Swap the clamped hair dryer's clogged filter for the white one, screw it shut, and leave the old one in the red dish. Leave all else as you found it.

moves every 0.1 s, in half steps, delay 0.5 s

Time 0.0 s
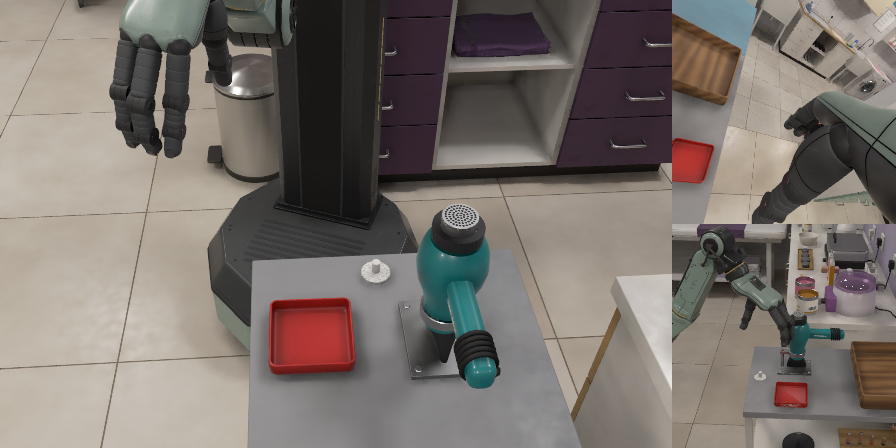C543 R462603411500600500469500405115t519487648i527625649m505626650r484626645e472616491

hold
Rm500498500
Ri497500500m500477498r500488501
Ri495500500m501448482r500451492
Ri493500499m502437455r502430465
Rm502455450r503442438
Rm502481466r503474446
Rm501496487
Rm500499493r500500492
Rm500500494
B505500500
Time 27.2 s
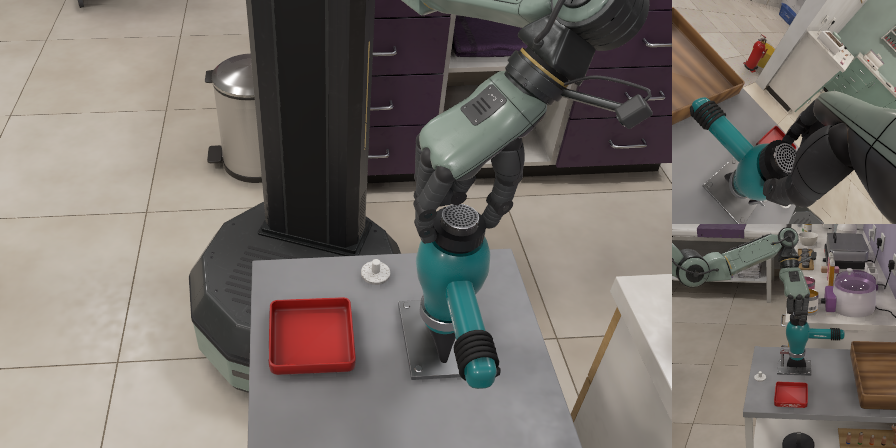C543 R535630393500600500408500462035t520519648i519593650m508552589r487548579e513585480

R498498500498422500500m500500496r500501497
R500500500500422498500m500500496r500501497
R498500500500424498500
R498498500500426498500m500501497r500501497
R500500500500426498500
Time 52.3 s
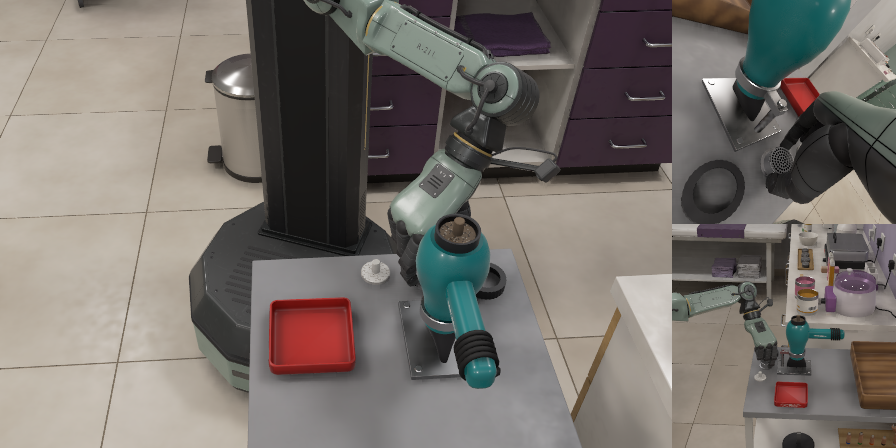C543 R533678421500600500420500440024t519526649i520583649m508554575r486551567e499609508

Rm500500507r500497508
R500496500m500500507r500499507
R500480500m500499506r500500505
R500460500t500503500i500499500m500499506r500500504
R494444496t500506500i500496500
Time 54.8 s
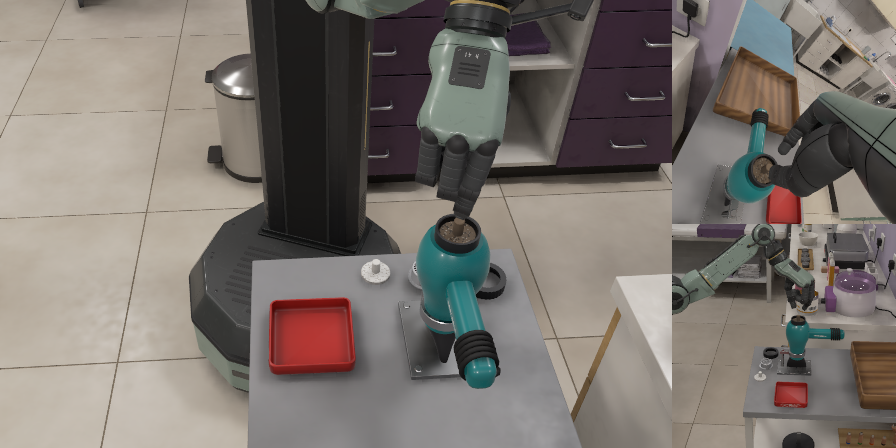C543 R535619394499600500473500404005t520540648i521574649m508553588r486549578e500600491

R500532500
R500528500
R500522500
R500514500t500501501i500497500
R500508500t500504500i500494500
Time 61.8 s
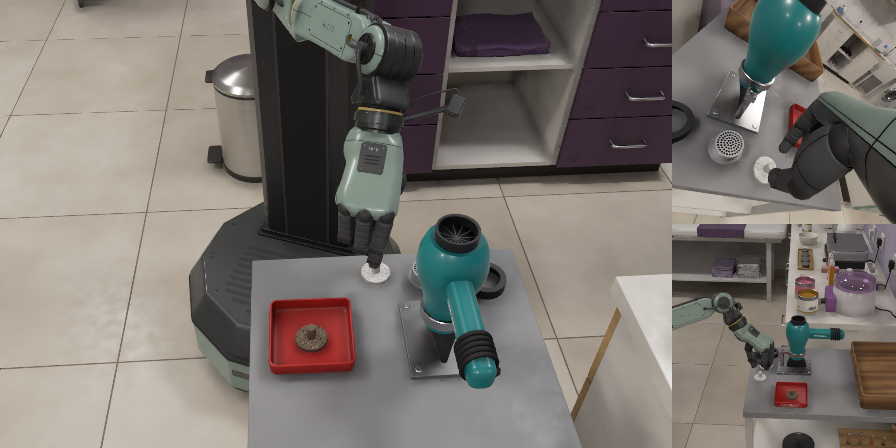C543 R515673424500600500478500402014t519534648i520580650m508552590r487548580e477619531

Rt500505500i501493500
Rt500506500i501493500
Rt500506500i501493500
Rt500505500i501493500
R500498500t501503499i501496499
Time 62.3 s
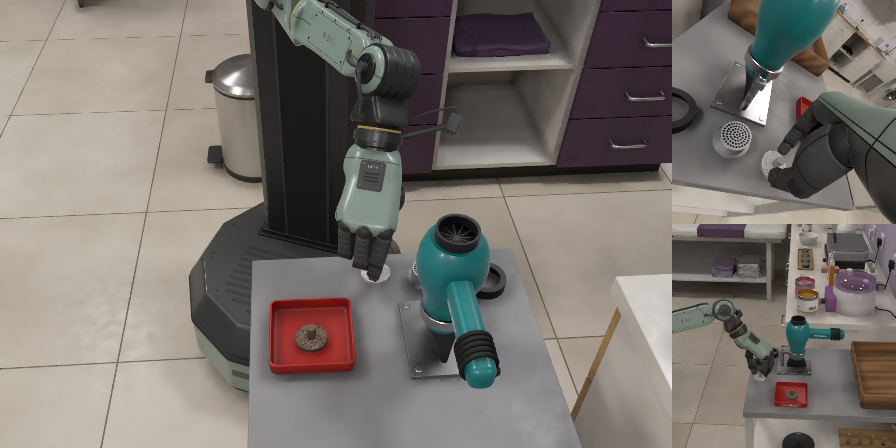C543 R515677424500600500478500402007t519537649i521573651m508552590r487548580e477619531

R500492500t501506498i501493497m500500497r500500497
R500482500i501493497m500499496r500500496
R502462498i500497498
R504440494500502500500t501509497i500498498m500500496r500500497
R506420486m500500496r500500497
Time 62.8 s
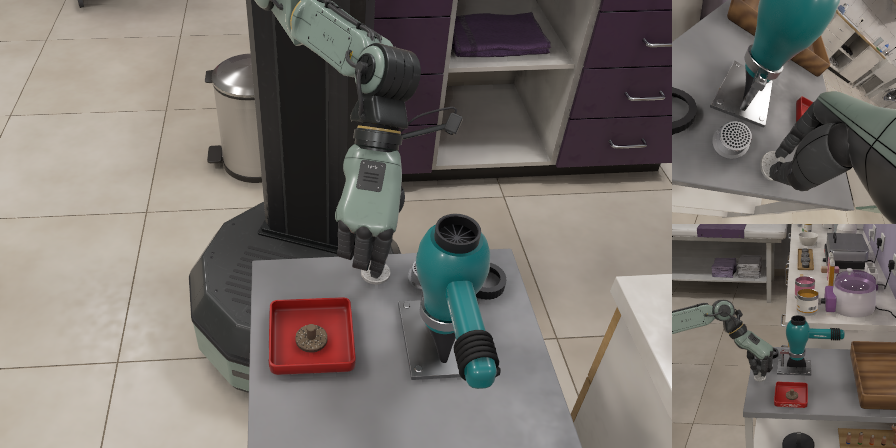C543 R515677424500600500478500402000t519541650i522568652m508552590r487548580e477619531

R508408482500504500500t501509497i501496497m500500496r500500497
R512404478502510500500t501507498i501493497m500500496r500501497
R514404474502512500500r500501497
R516404470502516500500
R520406466502518500500m500501498r500501498
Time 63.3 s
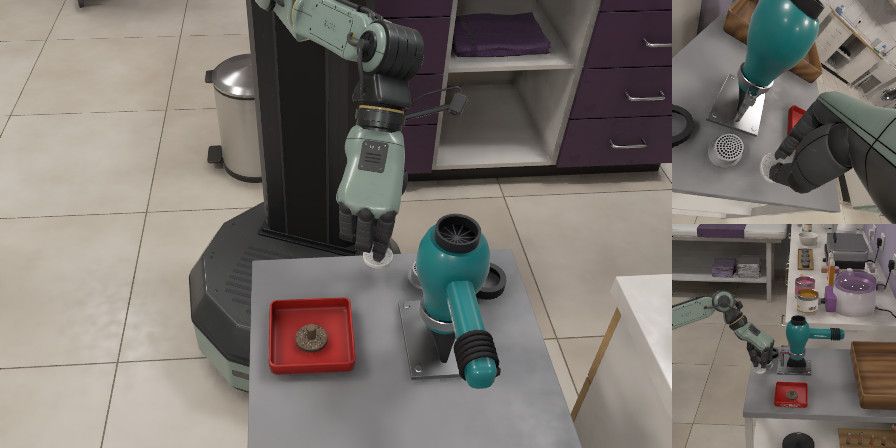C543 R516664423500600500477500403000t519541649i522567651m508552583r487549574e478618529

R526410460500520502500
R530414454500522502500
R536424444502522500500
R541440436502520500500
R545466434500514502500
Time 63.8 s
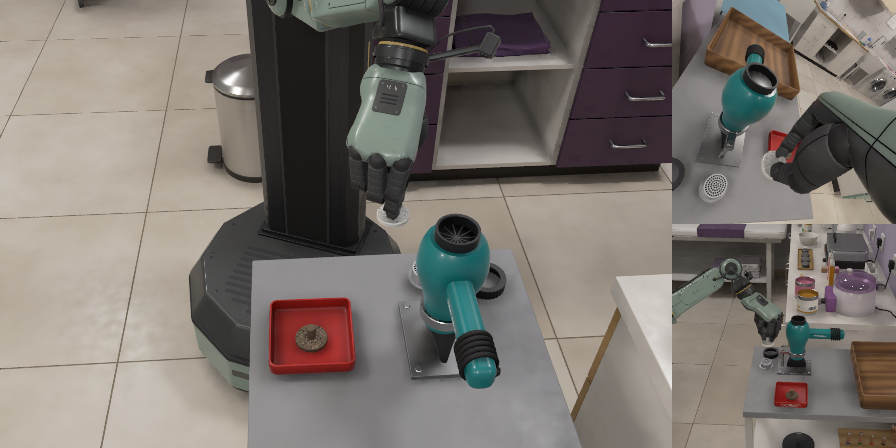C543 R520638416501600500465500406000t519542648i522568650m508552579r487550570e486614514

R544490440500508500500
R532506458498504500500
R518512476498502500500
R506510490
hold
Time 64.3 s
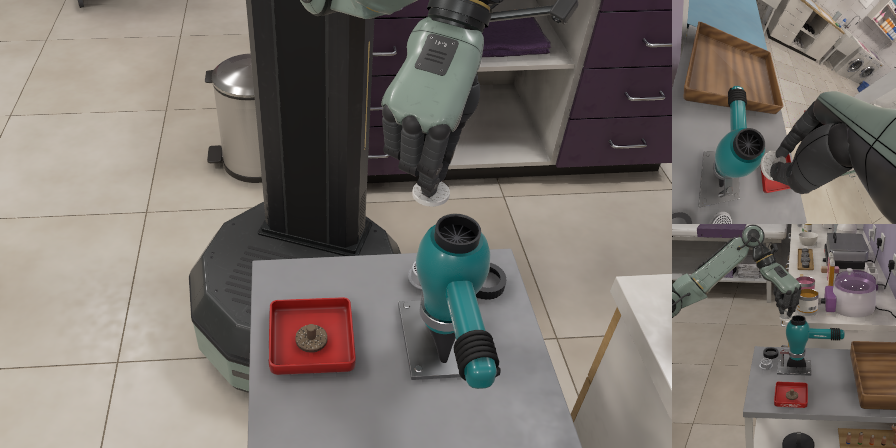C543 R530620400500600501448501414000t519542648i522568650m508553578r486550569e501601493

hold
hold
R500508500
R500518500
R500520500
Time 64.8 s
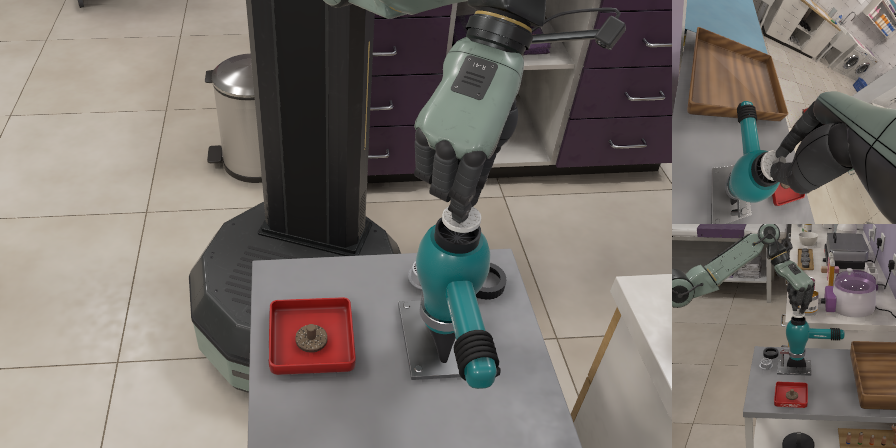C543 R535622393500600501446500416000t519542648i522568650m508553578r486550569e505597488

R500518500
R500516500
R500514500t501504499i501494498
R500510500t501501500i500499500
R500504500t500499500i500501500
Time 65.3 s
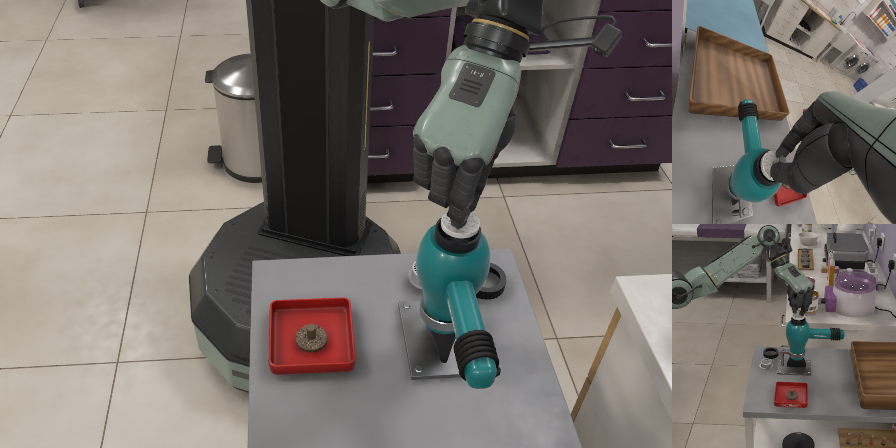C543 R535625393500600500446500416000t519542648i522568650m508553578r486550569e504598489

Ri500501500
Rt500499500i500501500
Rt500499500i500502500
Rt500497500i499504500
Rt500495500i499507500m500500502r500499503
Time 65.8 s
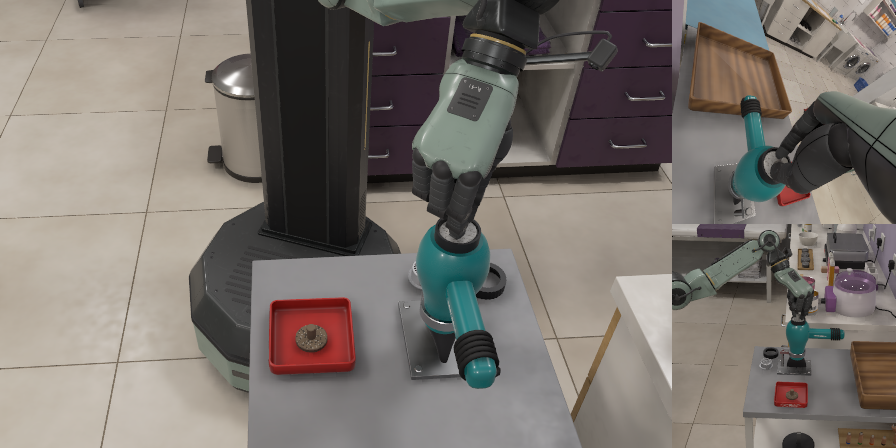C543 R535628393500600500446500416000t519541648i522568650m508553578r486550569e504598490

Rm500499506r500499506
Rm500500505r500499507
R500498502t501496501i500503500r500499506
R500482500t501496501i499503500m500500503r500499504
R498466502500502500500t501495501i499504500m500500503
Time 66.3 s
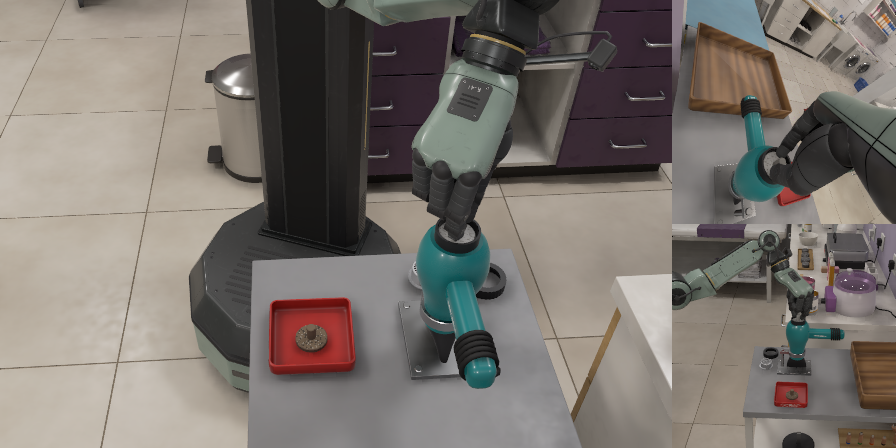C543 R535628393500600500446500416005t519538648i521572650m508553579r487550570e504598490

R486462512500510500500t500495500i499505500r500500501
R472472526500518500500t500493500i499507500m500500503r500500501
R464502542500524500500t500491500i499509500
R464534556500526500500t500490500i499511500m499500502
R476562560502524500500m499500502
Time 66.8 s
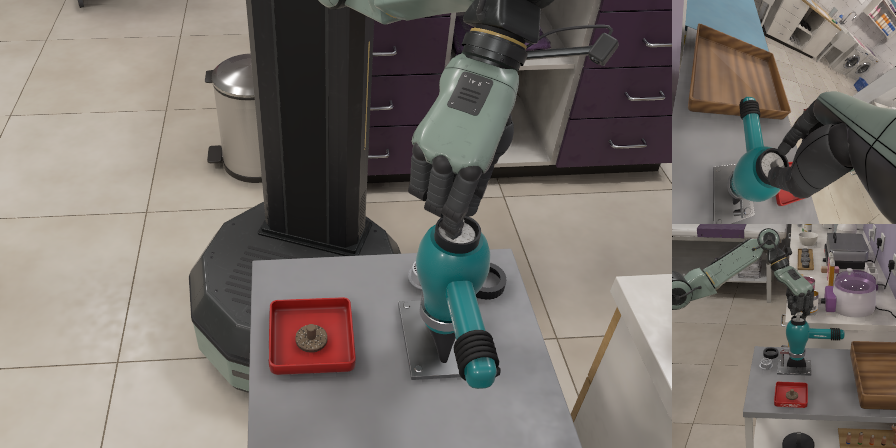C543 R535624393500600500446500416012t520534649i521577650m508552586r487548579e504598489

R490580558502520502500m500500501
R502590550500518502500
R510594544500516500500
R514594540502512500500
R516592536502508500500
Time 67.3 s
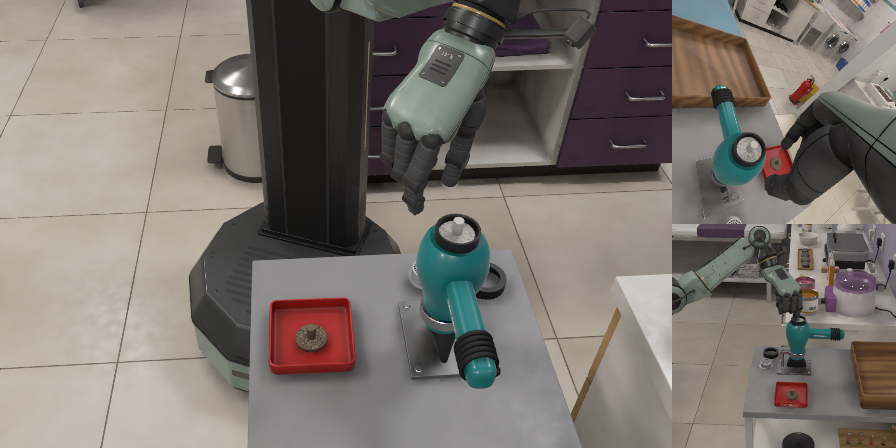C543 R527628405501600500430500429031t519521649i519591650m508552589r487548580e501603497

R520586532500504500500
R518576526500502500500
R514554518
R508532510
R504514504
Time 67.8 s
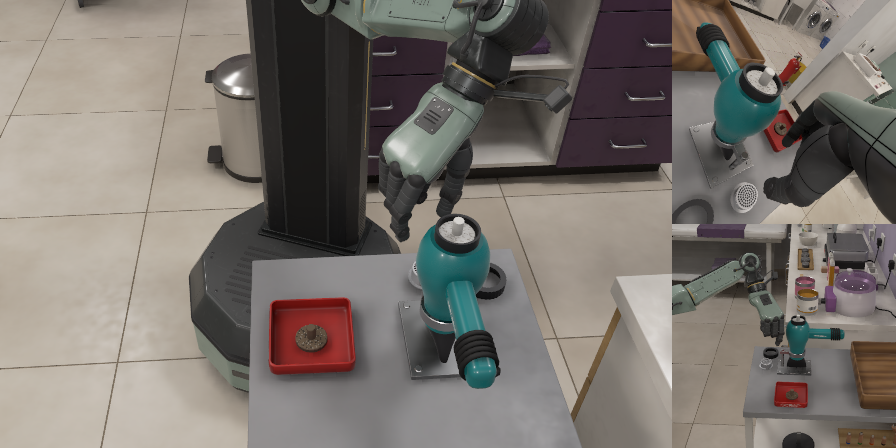C543 R529653417500600500421500439033t519520649i519592650m508552590r487548580e499609507

hold
R500500500
hold
R500502500
R500516500
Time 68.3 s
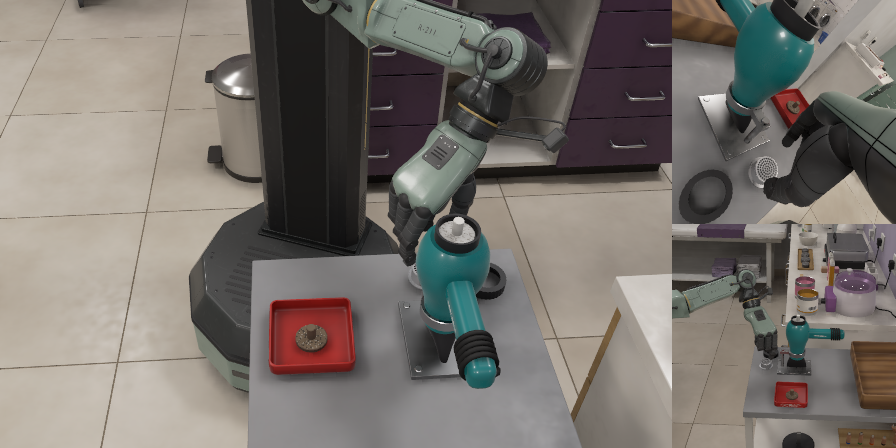C543 R533666422500600500420500440033t519520649i519592650m508552590r487548580e499610509

R498532500
R498540500
R500540498
R500530500
R500518500t500503500i500498500
R500510500t500507500i500494500
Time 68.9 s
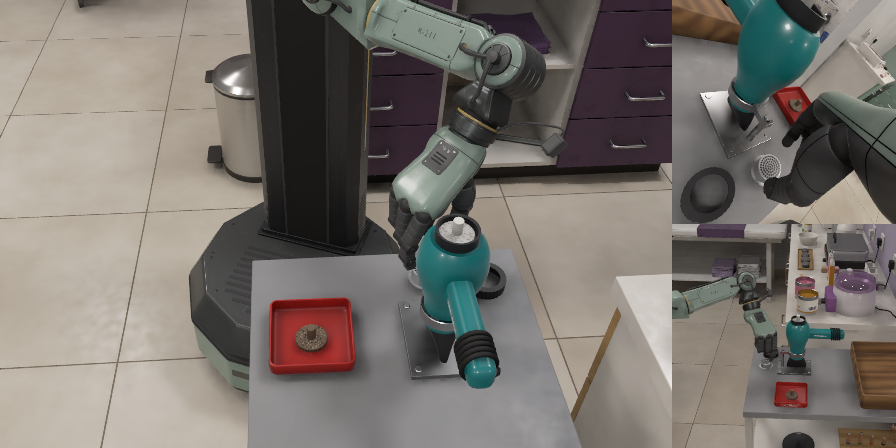C543 R533670422500600500420500440033t519520649i519592650m508552590r487548580e499610509

R500504500t500506500
Rt500505500i501494500
Rt500504500i501494500
Rt500504500i501495500
Rt500501500i500498500
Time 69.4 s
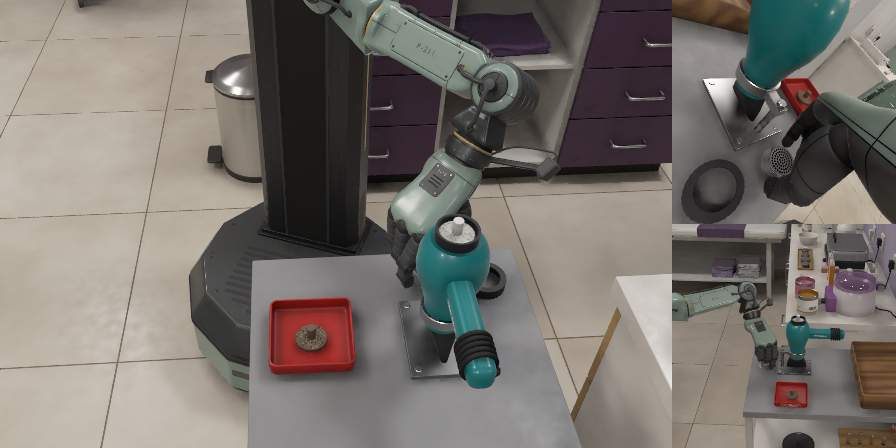C543 R533678422500600500420500440029t520523649i519590650m508552589r487548580e499609509

R500498500t500504499i500495499m500500499r500500499
R500492500t501508498i501491498m500500496r500500496
R500482500t501510498i501490498
R500460500m500500496r500500496
R500436500500498500500t500511498i501489498m500500496r500500497
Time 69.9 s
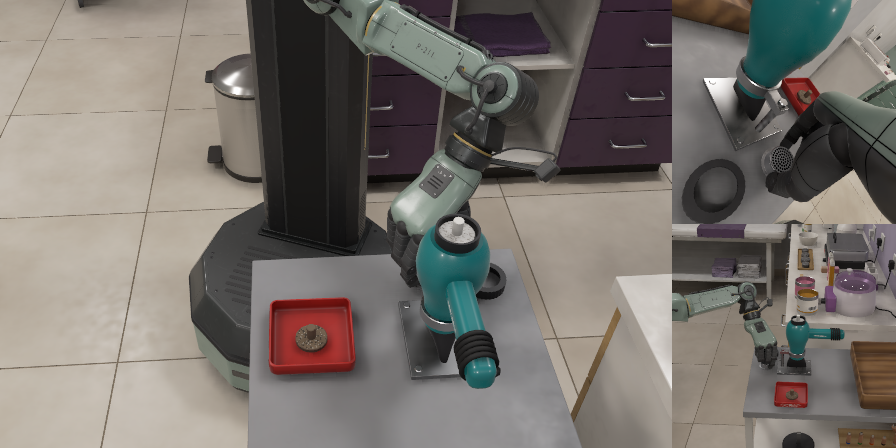C543 R533678422500600500420500440022t520528649i520584650m508552589r487548580e499609509

R500416500500492500500m500500496r500500497
R498404498500486500500m500500496r500501497
R498398496500478500500
R500398494502468500500t502511498m500500496r500501497
R500398488502458502500
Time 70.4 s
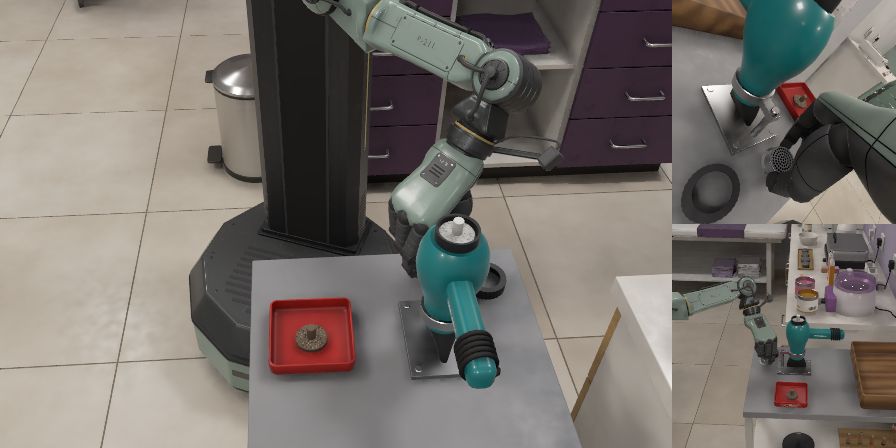C543 R533666421500600500421500438020t519528649i520583650m508553583r487548574e499610509

R500398482500452502500m500501497r500501497
R502400472500446500500
R504406460500444500500
R504422440500446500500t501511498m500501499r500502499
R505444426500450500500
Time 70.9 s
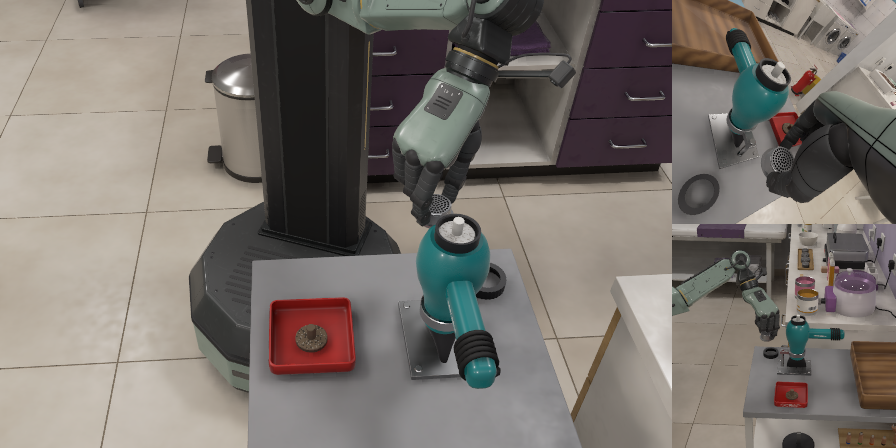C543 R533638420500600500443500418020t520528649i520583650m508553577r487550570e496611510

R505474418500462500500
R505502422500474498500
R504516444500486498500
R502516468
R500508486
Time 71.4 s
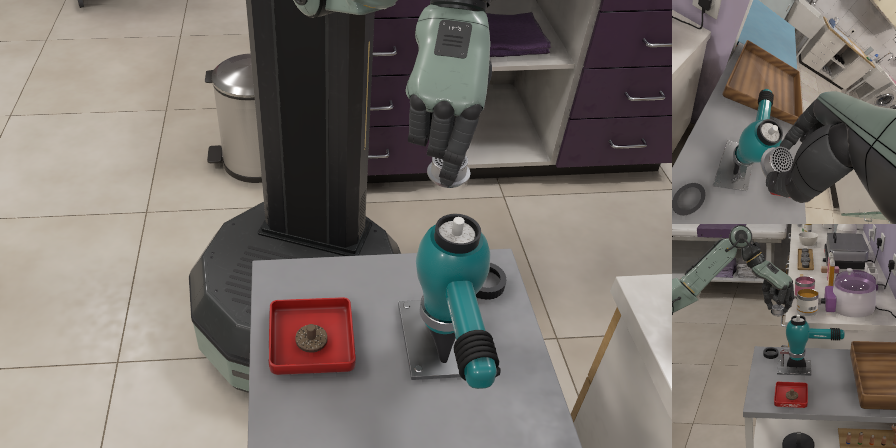C543 R534618407499600500485500401021t520528649i520583650m508554576r487552567e496606500

R500504498498500498500
hold
R500502500498500500500
hold
R500502500
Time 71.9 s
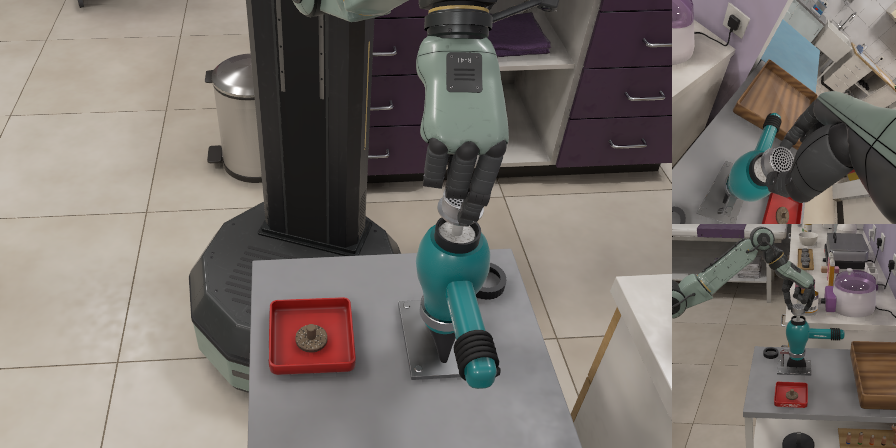C543 R535620393500600501498501400021t520528649i520583650m508554576r487552567e496602492

R502510502
R502518502
R502520500
R500520500
R500516500
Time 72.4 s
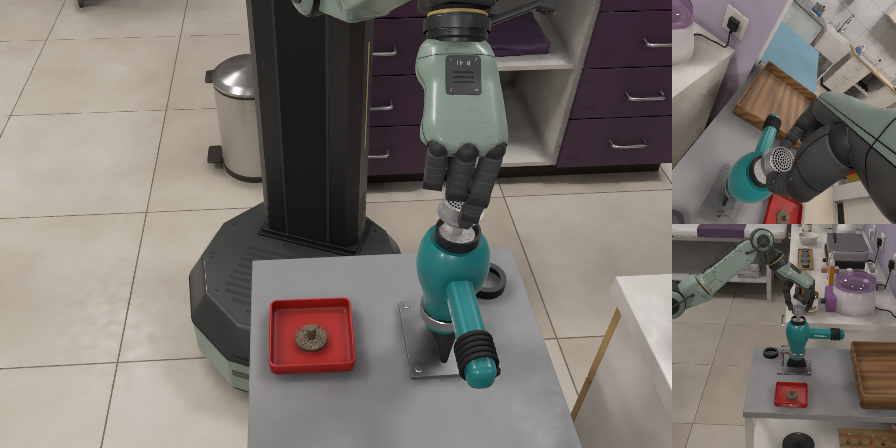C543 R535620393500600500498500400021t520528649i520583650m508554576r487552567e496602492

R500512500t500508498i501492498
R500508500t500503500i500497500
R500506502t501500500i500501500
Rt501500500
Rt500499500i500501500
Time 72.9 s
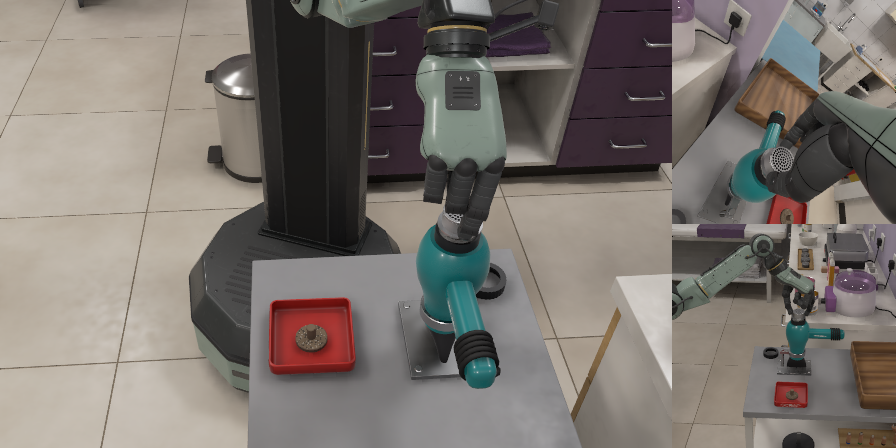C543 R535625393500600500498500400021t520528649i520583650m508554576r487552567e495604494

Rt500499500
Rt500497500i500503500
Rt500494500i500507500m500499504r500498503
Rt500495500i500506500m500498508r500497507
Ri500503500m500498509r500497508
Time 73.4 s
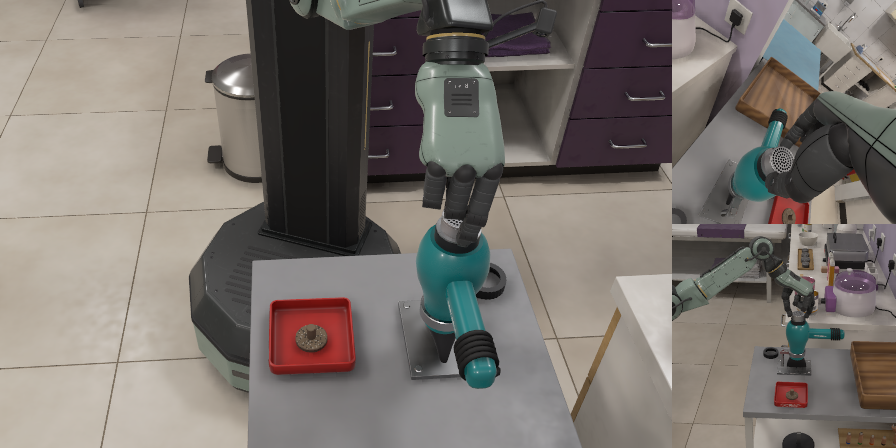C543 R535627394500600500498500400024t520527649i520585650m508554576r487552567e495604494

R500496500m500499508r500499507
R500480500m500500506r500500505
R502464502500498500500
R520462512500488500500t500496500i500504500r500500502
R540472524500476500500t500493500i500507500
R560498542500460500500t500492500i500508500
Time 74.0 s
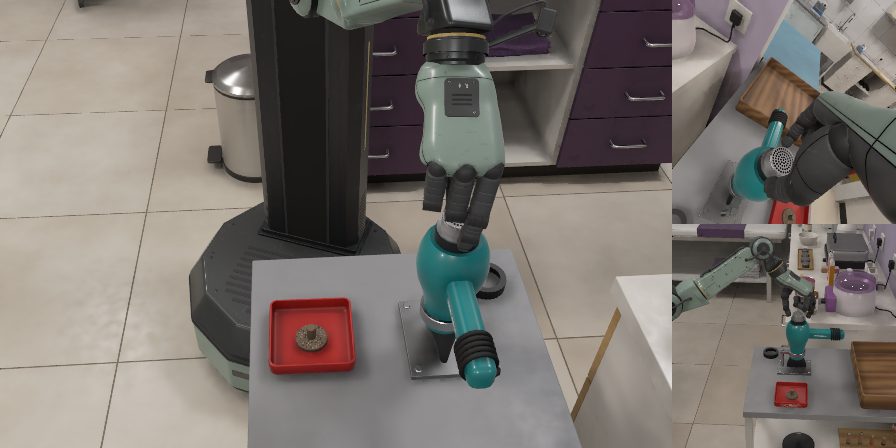C543 R535626394500600500498500400031t520521649i520591650m508552586r487549576e495604494

R572526555502444500500
R564554559502438500500
R548574556500438500500
R530592550500440498500
R516600546500444498500
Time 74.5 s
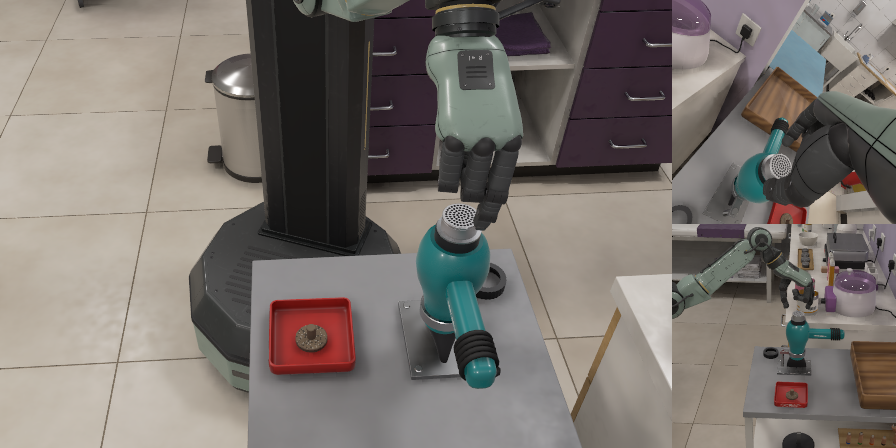C543 R541619397500600499511499401039t519516649i520596650m508552589r487549579e497603495

R504606540502454498500
R498608532502462498500
R492604524500472498500
R488594518500482498500
R490572514500492498500
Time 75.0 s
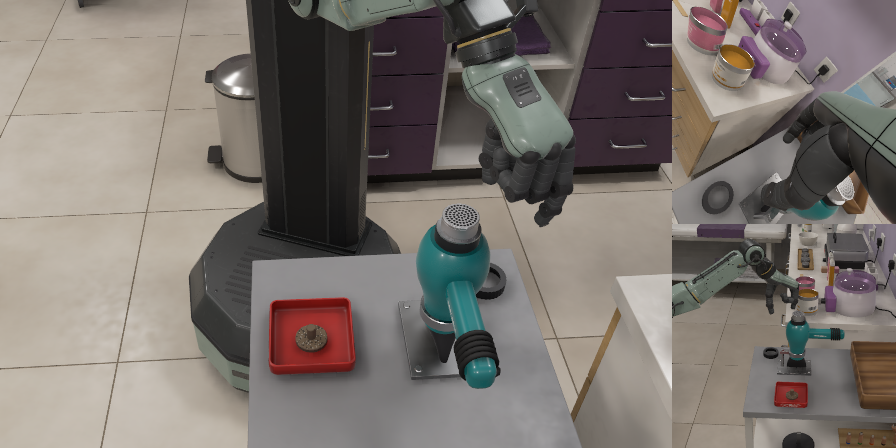C543 R555638412499600499563500423045t519513649i520600650m508552589r487549579e492610504

R494544506
R496520502500500500500
R498506500
R500500500
hold
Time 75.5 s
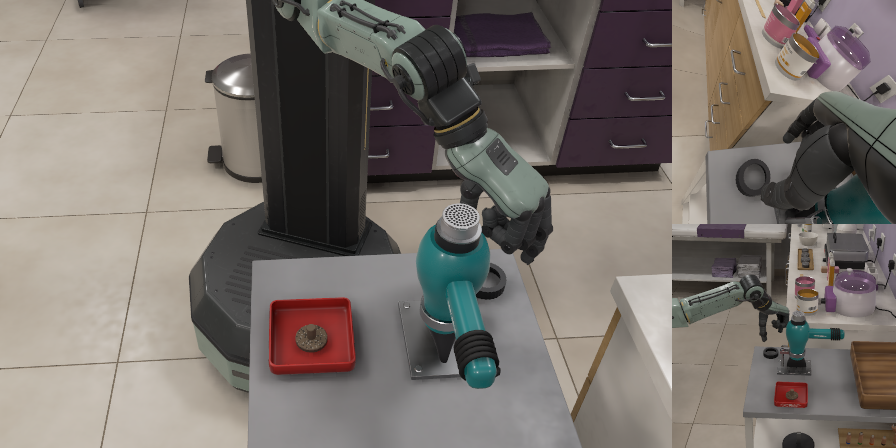C543 R554665419500600500582500443045t519513649i520600650m508552589r487549579e487612509

R500502500
R500516500
R500532502
R500542502
R500540500
R500530500
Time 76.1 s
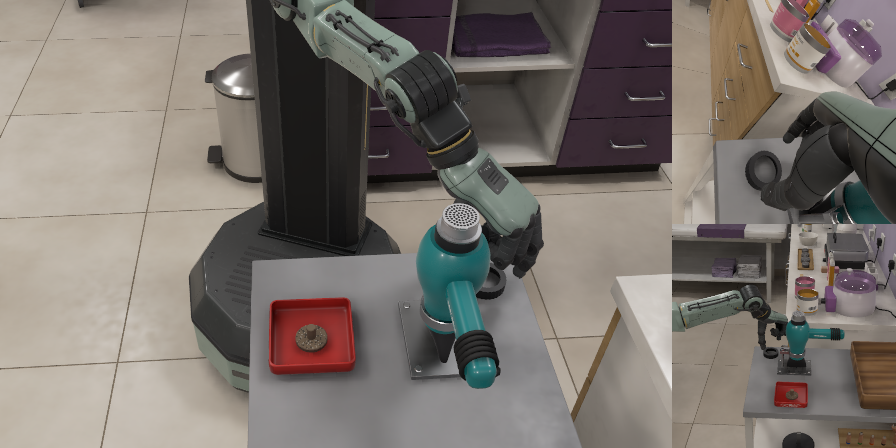C543 R554669420500600500583500444045t519513649i520600650m508552589r487549579e487613510

R498518500t500504500i500499500
R498510500t500507500i500496500
R500504500
Rt500505500i500496500
Rt500504500i500495500
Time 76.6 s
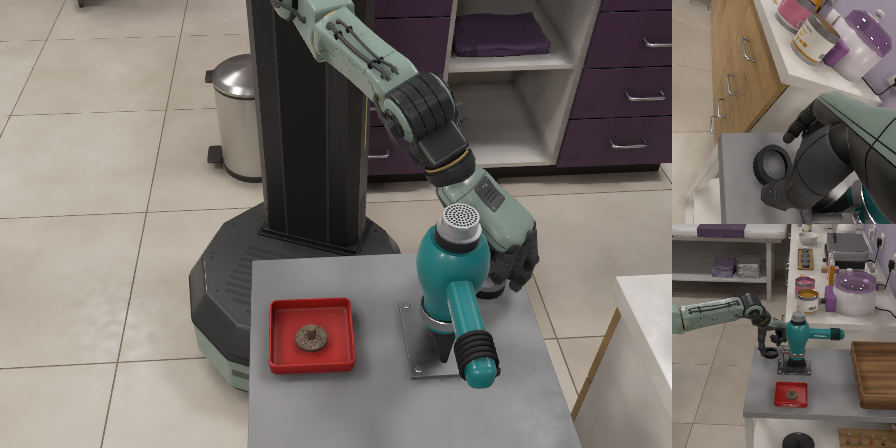C543 R554678420500600500583500444045t519513649i520600650m508552589r487549579e487612509

Ri500495500
Ri500497499
Rt501508499i501492499m500500498r500500498
R500492502t501514498i501486498m500500496r500500496
R500482500500498500500t501515497i502486498
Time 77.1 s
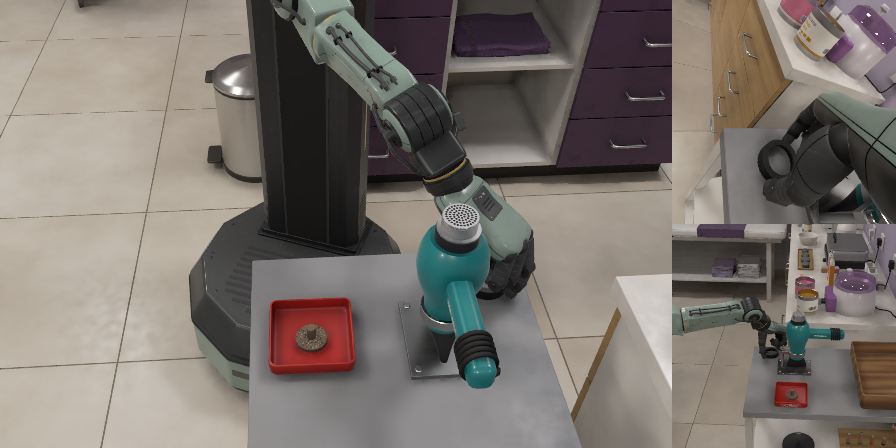C543 R554680420500600500583500444035t519520649i520595650m508552589r487549579e487612509

R500460500500494500500t501516497i502484498m500500496r500500497
R500436498500488500500m500500496r500500497
R502416496500474500500m500500496r500500497
R504402494500462500500m500500496r500501497
R504396490502452500500m500500496r500501497
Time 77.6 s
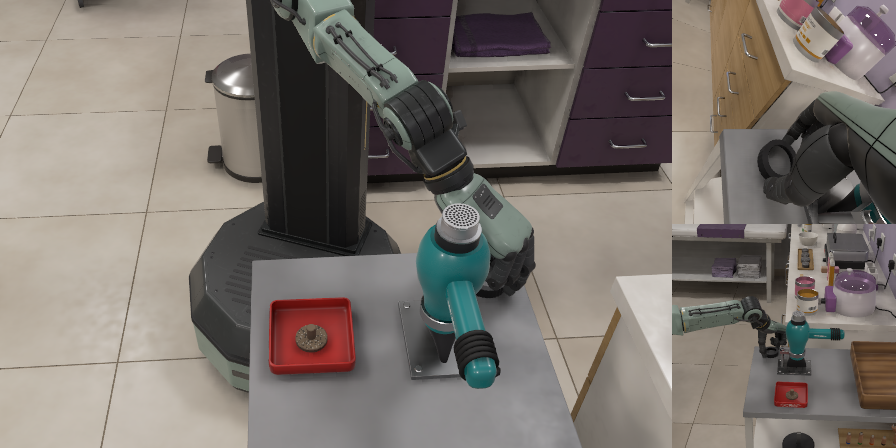C543 R554678420500600500583500444033t520521649i519593650m508552586r487549576e487612509

R502396486502444500500
R500396482502440500500m500501497r500501497
R496398478502440502500
R490400470502442502500
R480404462502444500500m500501499r500501499
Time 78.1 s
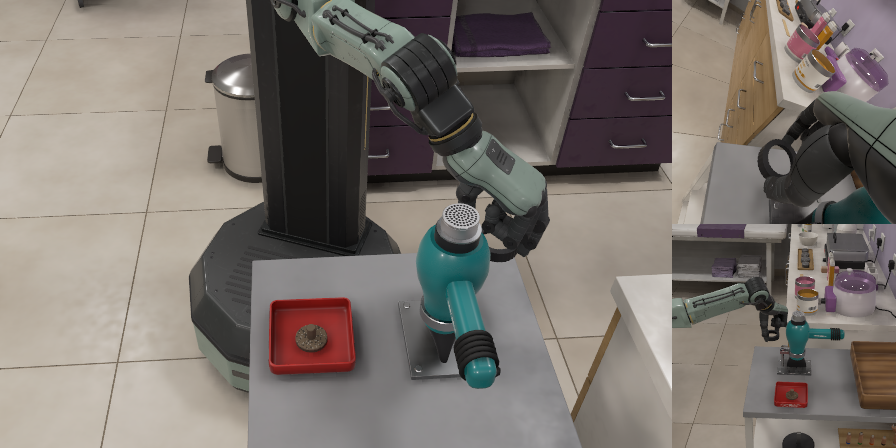C543 R554652419500600499597499474032t520521648i520593650m508552579r487550571e489609502

R468414450502448500500
R456428442502454502500
R445454438502464502500
R442480440502474500500
R446502448502484500500
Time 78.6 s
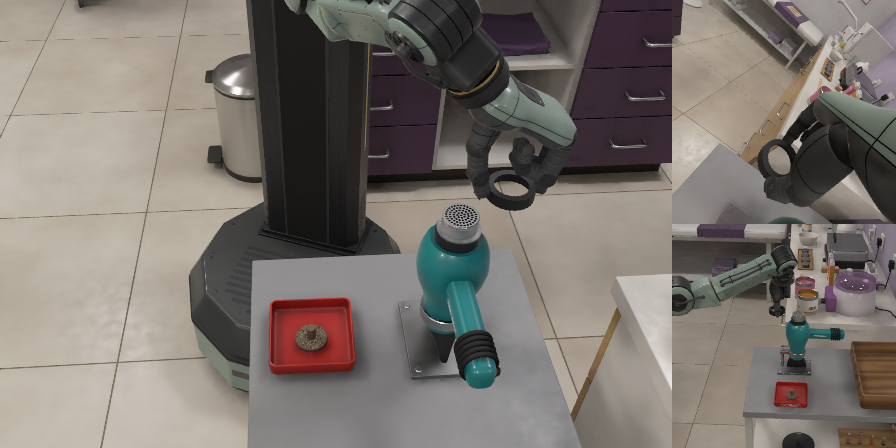C543 R552628412501600498597500523033t520521648i520593650m508554576r487551568e494593478

R456516460500492502500
R474524476
R490524492
R500520500498500500500
R500516502
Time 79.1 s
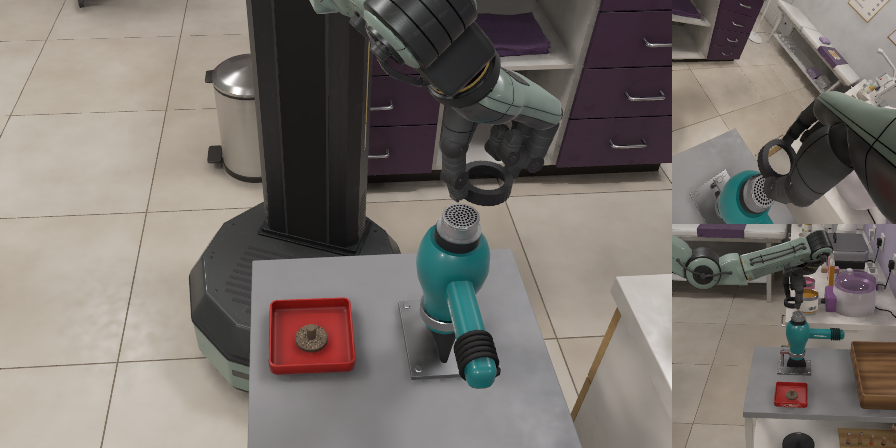C543 R538618397501600500585499552033t520521648i520593650m508554576r487552568e492570458

R500508500
hold
hold
hold
R500502500
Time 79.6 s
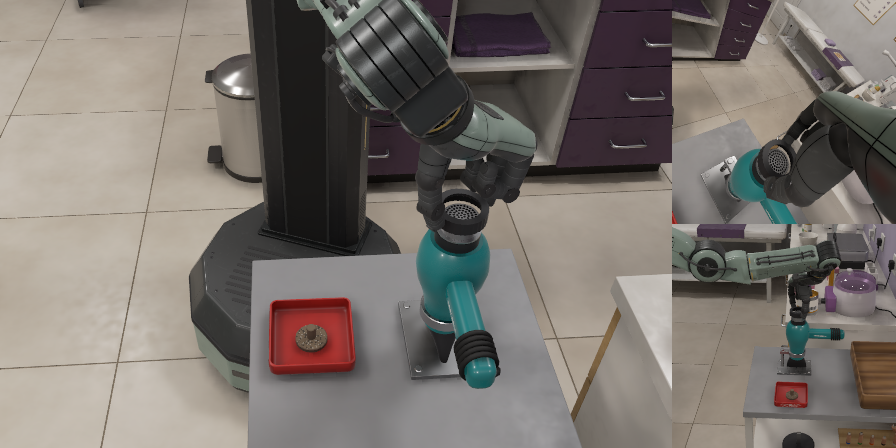C543 R535624394500600500585500553033t520521648i520593650m508554576r487552568e491568456

R500504498500502500500
R500506498500510500500
R500506500500522500500
R500506502500532500500
R498506502500536500500
R498506500500538500500
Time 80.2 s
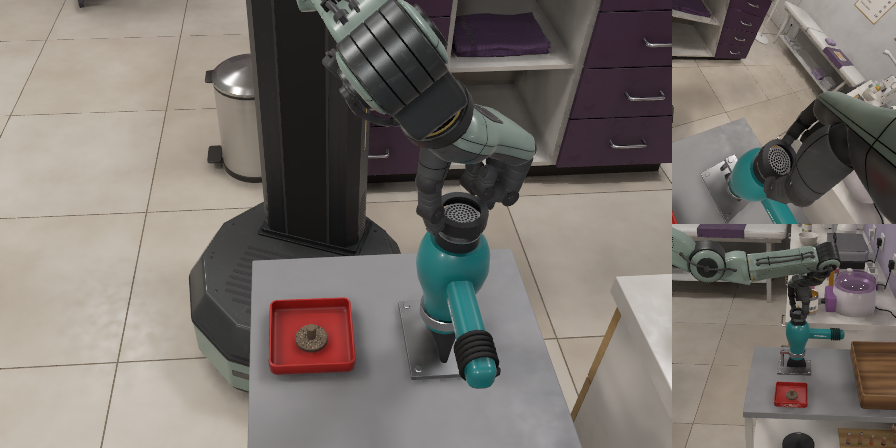C543 R535625393500600500585500553033t520521648i520593650m508554576r487552568e491567456

R498506500500538500500
R500508500500534498500
R500508500500528498500
R498506502500526500500
R498506502500528500500
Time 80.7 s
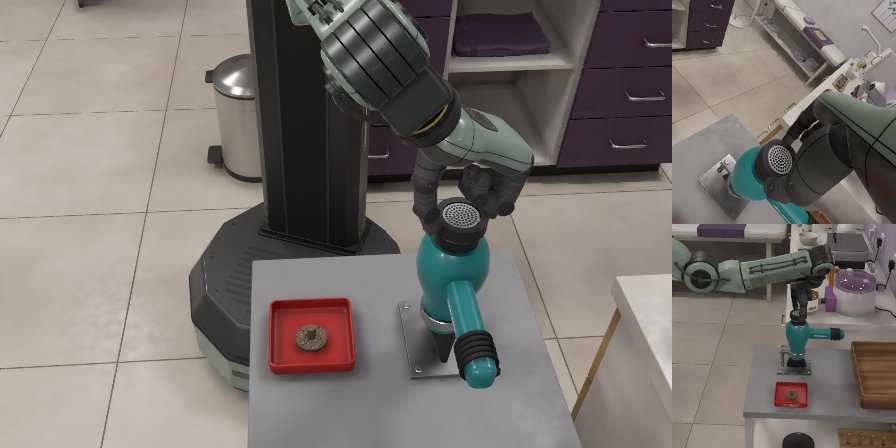C543 R535626393500600500597500526033t520521648i520593650m508554576r487552568e488579464

R500504500498538500500t500515498i502483498
R500502500500550500500
R500500502500564500500
R500500502500574500500
R500500502498576500500
